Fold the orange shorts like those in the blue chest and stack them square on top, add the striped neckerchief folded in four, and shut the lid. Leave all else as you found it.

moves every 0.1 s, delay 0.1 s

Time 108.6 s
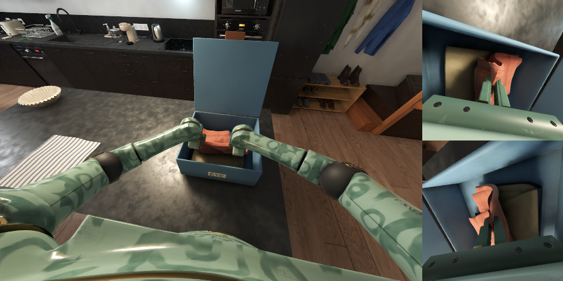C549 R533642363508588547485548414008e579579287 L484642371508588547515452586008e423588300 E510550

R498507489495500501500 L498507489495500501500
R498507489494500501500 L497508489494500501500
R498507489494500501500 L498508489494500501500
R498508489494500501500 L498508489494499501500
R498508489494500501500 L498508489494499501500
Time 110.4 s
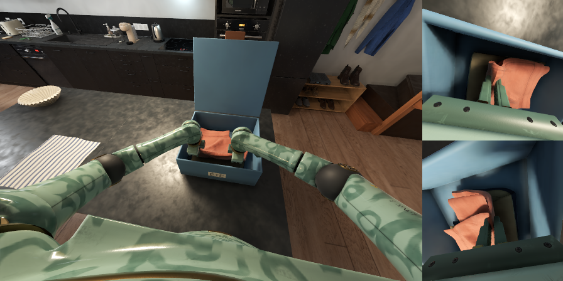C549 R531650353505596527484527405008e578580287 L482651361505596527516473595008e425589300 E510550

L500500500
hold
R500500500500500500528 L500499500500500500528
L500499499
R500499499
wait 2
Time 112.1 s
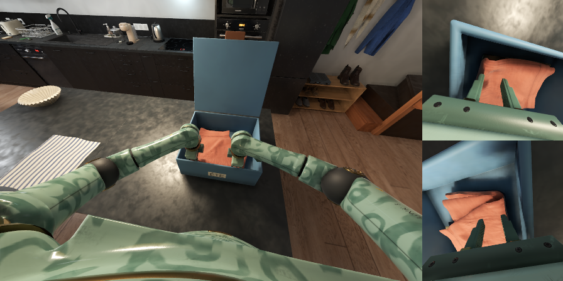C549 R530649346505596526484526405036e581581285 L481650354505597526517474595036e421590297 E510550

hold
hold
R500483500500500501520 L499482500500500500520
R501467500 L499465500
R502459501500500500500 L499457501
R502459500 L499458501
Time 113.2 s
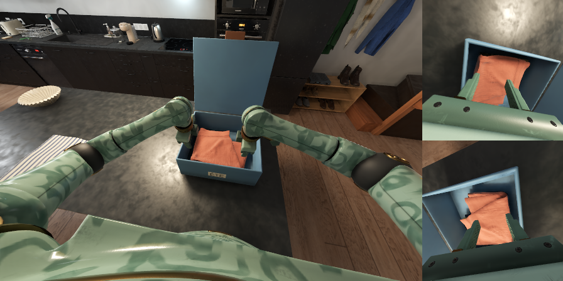C549 R537618344504596526484527405056e593569288 L476618354505596526517473595056e414580303 E510550

L496490500
hold
R500500500
R500500497 L499501497
R501506486498499500500 L494506483498498501500
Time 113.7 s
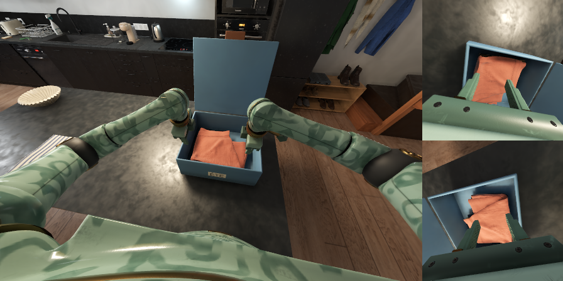C549 R539614343504597526484526405056e596565288 L474614354505597526517474595056e411576304 E510550

R501512474496497500500 L488513468497497501500
R501515468496496501500 L485516461496496500500
R500516467496496501500 L484517459495496500500
R500516467496497500500 L485517460495496501500
R500516467495497500500 L485517460495497501500
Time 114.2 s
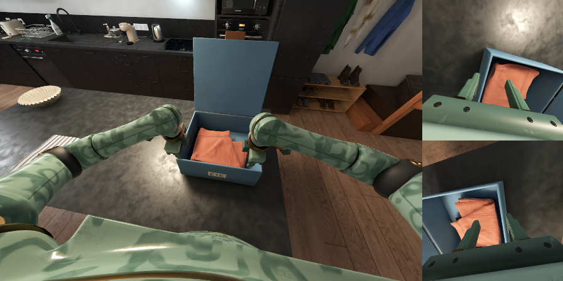C549 R539620330502598520489520403056e601568284 L468621338503598520511480597056e403578298 E510550

R501515468495496501500 L485517461495497501500
R501514470496496501500 L485516463496496500500
R501509481497498500500 L490510476
R500503493
L500500499499500501500
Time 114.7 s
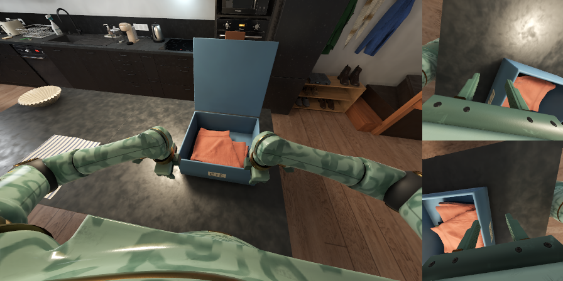C549 R540627317501599514494514401056e605572279 L462628321501599515506485599056e393579290 E510550

R500500501500500500500
hold
hold
B500501500
B500504500
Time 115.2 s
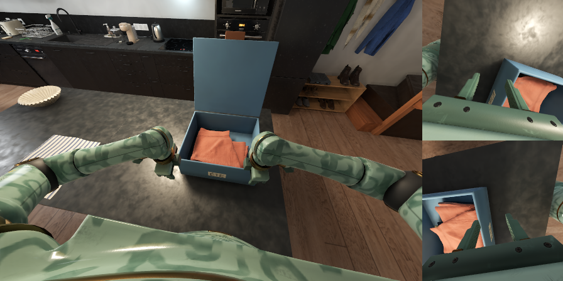C549 R539627316501599514494514401056e605572279 L462628321500599514506486599056e394579290 E510550

B500506499
B499509499
B499512499
B499514499
B499516499
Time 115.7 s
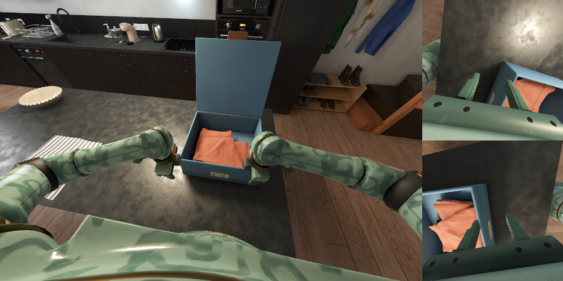C549 R539627316501599514494514401056e605572278 L462628321500599514506486599056e394579290 E510550

B499519498
B499522498
B498524498
B498526498
B498529497
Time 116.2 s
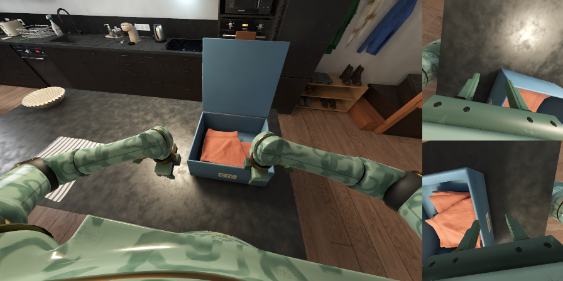C549 R539627316501599514494514401056e606572278 L462628321500599514506486599056e395579289 E510550

B498531497
B498533497
B498535497
B497537497
B497539497
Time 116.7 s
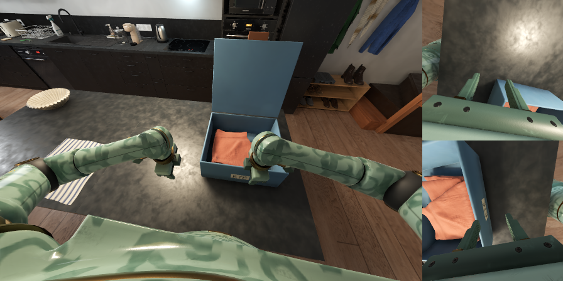C549 R539627316501599514494514401056e607572278 L462628321500599514506486599056e395579289 E510550

B497541496
B497543496
B497545496
B497547496
B497548496
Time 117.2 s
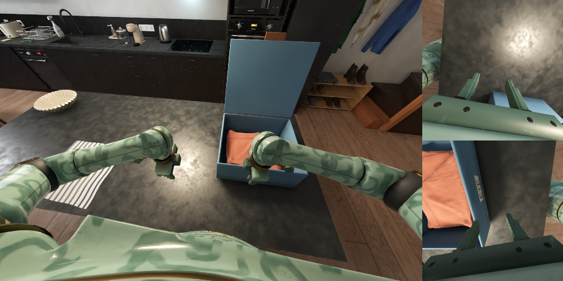C549 R539627316501599514494514401056e607572278 L462628321500599514506486599056e396579289 E510550

B497549496
B497550495
L500500500 B497551495
B497553495
B497554496
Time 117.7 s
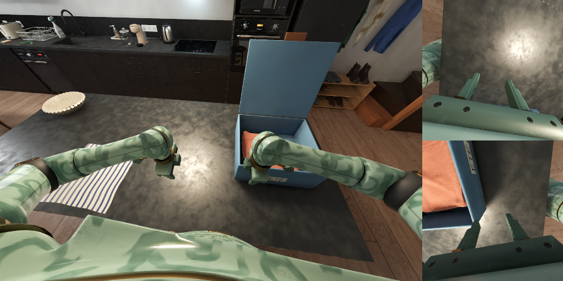C549 R539627316501599514494514401056e604572278 L462628321500599514506486599056e393579290 E510550

B496554496
B496555495
B496556495
B497556495
B497556495
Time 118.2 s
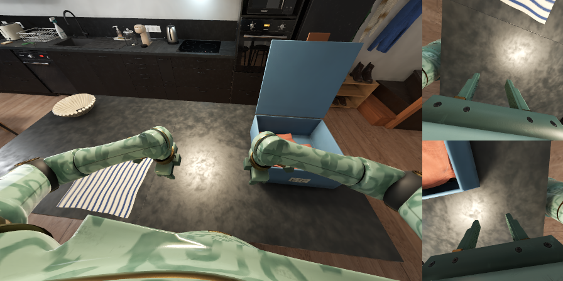C549 R539627316501599514494514401056e608572278 L462628321500599514506486599056e396579289 E510550

B497557495
B496557495
B496556495
B496556495
B497556495
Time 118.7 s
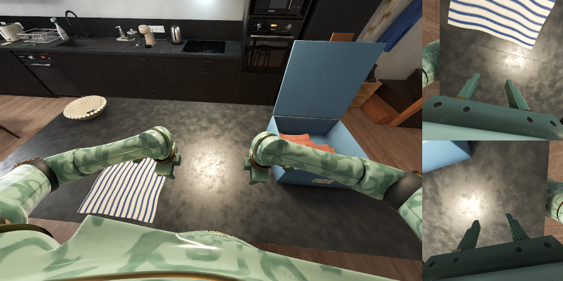C549 R539627316501599514494514401056e605572279 L462628321501599514506486599056e394579290 E510550

B497555495
B496555495
B496555495
B497554495
B497553495
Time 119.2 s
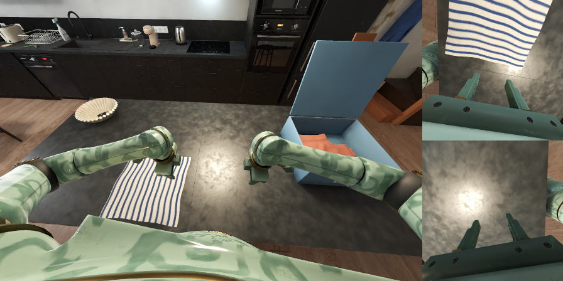C549 R539627316501599514494514401056e607572278 L462628321500599514506486599056e396579289 E510550

B496551496
B496550496
B497549496
B497548496
B497547496
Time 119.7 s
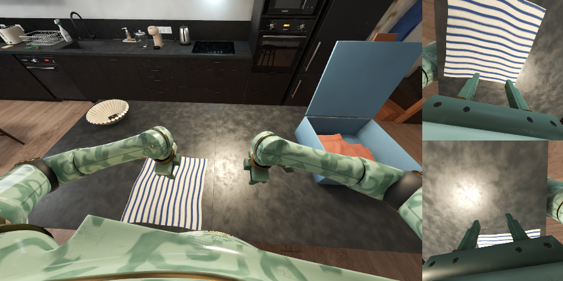C549 R539627316501599514494514401056e607572279 L462628321501599514506486599056e396579289 E510550

B497545496
B498543496
B498542496
B497540496
B497538497
